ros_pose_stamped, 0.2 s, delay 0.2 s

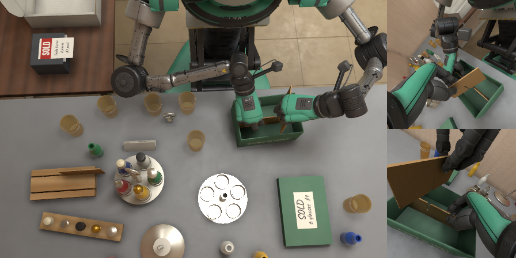R 409 68 71, 2 23 -97, 99 10 4, 0, tips 15 40 124, 24 53 125, 5 53 125, -10 43 56, -22 42 51. L 431 133 189, 2 -1 -100, 27 96 -1, 0, tips 15 -40 124, 24 -53 125, 7 -53 125, -10 -43 56, -22 -41 51. Base. Camera 758 -156 1182, -28 2 -96, 4 100 1
right_pose: {position: {x: 0.4088, y: 0.0682, z: 0.0715}, orientation: {x: -0.666, y: -0.737, z: -0.092, w: 0.073}}
right_gripper: {position: 0.0000}
right_thumb: {thumb_x: 0.0147, thumb_y: 0.0402, thumb_z: 0.1243}
right_index: {index_x: 0.0238, index_y: 0.0532, index_z: 0.1253}
right_middle: {middle_x: 0.0054, middle_y: 0.0530, middle_z: 0.1250}
right_ring: {ring_x: -0.0105, ring_y: 0.0431, ring_z: 0.0557}
right_little: {little_x: -0.0221, little_y: 0.0417, little_z: 0.0507}
left_pose: {position: {x: 0.4308, y: 0.1334, z: 0.1890}, orientation: {x: 0.135, y: 0.991, z: -0.006, w: 0.009}}
left_gripper: {position: 0.0000}
left_thumb: {thumb_x: 0.0154, thumb_y: -0.0400, thumb_z: 0.1244}
left_index: {index_x: 0.0243, index_y: -0.0534, index_z: 0.1255}
left_middle: {middle_x: 0.0067, middle_y: -0.0530, middle_z: 0.1255}
left_ring: {ring_x: -0.0097, ring_y: -0.0430, ring_z: 0.0558}
left_little: {little_x: -0.0219, little_y: -0.0413, little_z: 0.0508}
base: {forward: 0.0000, left: 0.0000, turn_left: 0.000}

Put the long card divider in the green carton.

right_pose: {position: {x: 0.4084, y: 0.0683, z: 0.0710}, orientation: {x: -0.665, y: -0.738, z: -0.092, w: 0.073}}
right_thumb: {thumb_x: 0.0168, thumb_y: 0.0537, thumb_z: 0.1192}
right_index: {index_x: 0.0216, index_y: 0.0461, index_z: 0.1227}
right_middle: {middle_x: 0.0054, middle_y: 0.0466, middle_z: 0.1220}
right_ring: {ring_x: -0.0107, ring_y: 0.0433, ring_z: 0.0555}
right_little: {little_x: -0.0216, little_y: 0.0417, little_z: 0.0506}
left_pose: {position: {x: 0.4246, y: 0.1320, z: 0.1861}, orientation: {x: 0.145, y: 0.989, z: -0.007, w: 0.006}}
left_thumb: {thumb_x: 0.0170, thumb_y: -0.0540, thumb_z: 0.1194}
left_index: {index_x: 0.0220, index_y: -0.0465, index_z: 0.1221}
left_middle: {middle_x: 0.0056, middle_y: -0.0462, middle_z: 0.1218}
left_ring: {ring_x: -0.0098, ring_y: -0.0424, ring_z: 0.0559}
left_little: {little_x: -0.0214, little_y: -0.0409, little_z: 0.0517}
base: {forward: 0.0001, left: 0.0000, turn_left: 0.000}
